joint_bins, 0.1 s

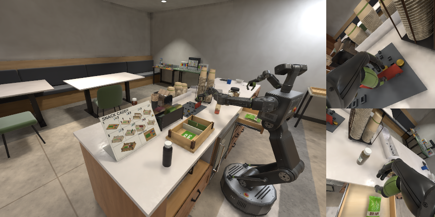R joints 73 66 -36 125 75 -103 48, 415 -291 454, 0 -1 -100, 100 0 0, 21, tips 15 29 124, 24 65 125, 7 65 125, -10 41 66, -21 40 59. L joints 82 22 -83 58 44 -66 62, 714 188 271, 10 4 -99, -95 -30 -10, 21, tips 15 -29 125, 24 -65 126, 6 -65 125, -10 -40 66, -21 -39 59. Torso joints 444. Base. Camera -343 1398 888, 76 -49 -43, -53 -85 4

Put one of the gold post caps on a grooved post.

128 128 128 128 128 128 128 56 128 128 128 128 128 128 128 128 128 128 128 128 128 128 128 130 128 123 127 131 131 130 56 128 128 128 128 128 128 128 128 128 128 128 128 128 128 128 128 128 128 128
